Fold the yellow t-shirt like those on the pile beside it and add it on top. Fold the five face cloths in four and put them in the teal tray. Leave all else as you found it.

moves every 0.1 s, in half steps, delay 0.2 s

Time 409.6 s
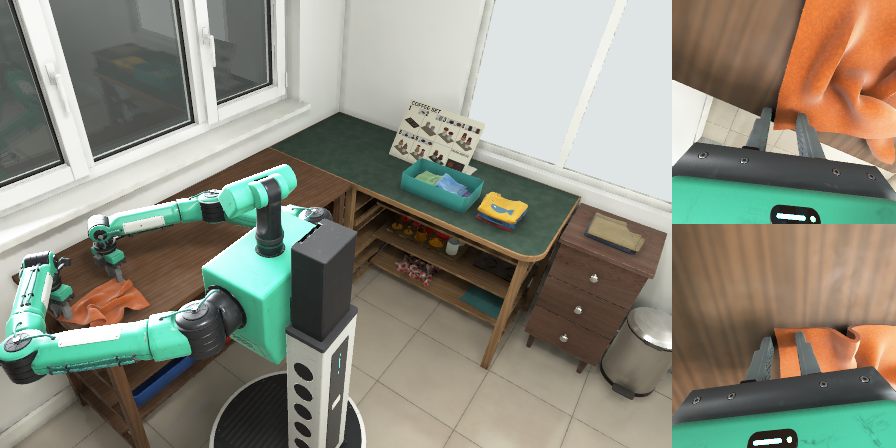C537 R324802558503600498586496449027e409744595 L299802515503600499594497467031e333741429

R508504497500500500496 L510504497500500500486
R507504498 L508504497
R507504498500500500496 L505502498499500502494
R509504499 L507504498
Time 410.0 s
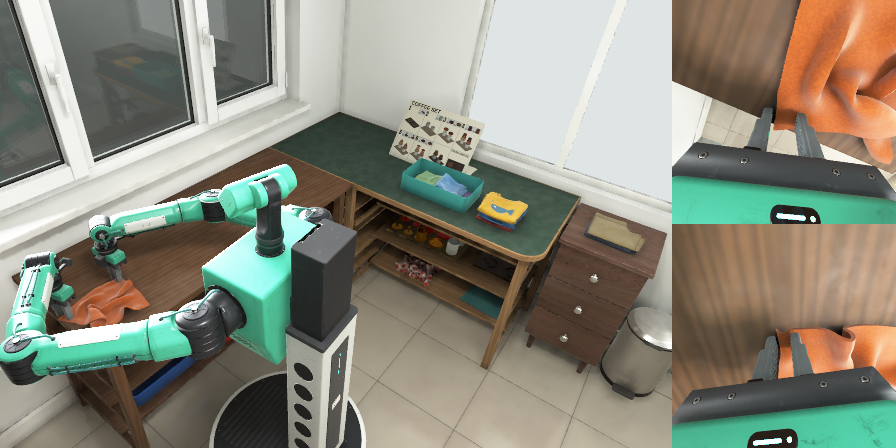C537 R324802557503600498586497449018e409744596 L300802515504600500594496467017e333741428

R509504499500500500496 L508504497498500499497
R510504497 L508504497
R507504498501500498497 L508504497500500500497
R507504498
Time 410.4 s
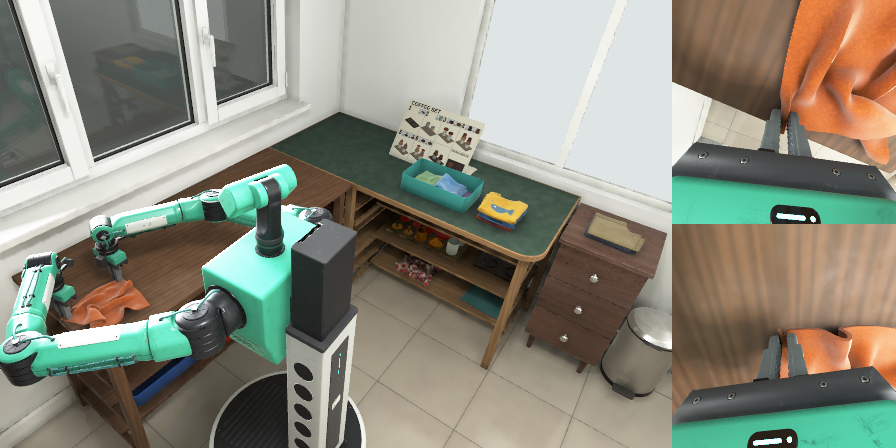C537 R325802557502600498586497449010e410744597 L301802514503600499594496467010e333741428

R507504498500500500500 L507504498
R509504499 L507504498
hold
L505504498
